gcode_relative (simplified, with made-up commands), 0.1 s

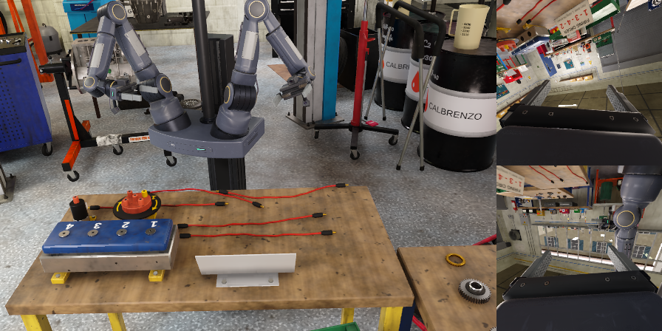R 309 -66 339, -8 99 -7, -99 -9 -10, 110. L 179 447 322, 100 4 -7, -1 91 40, 110. Base. Camera 1558 878 865, -80 -35 -49, -38 92 -5

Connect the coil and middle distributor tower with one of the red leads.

T1 G91 G1 X0.5 Y-0.2 Z-0.1
T2 G91 G1 X0.5 Y-0.2 Z0.0
M100 (base) 20.6 0.1 2.9
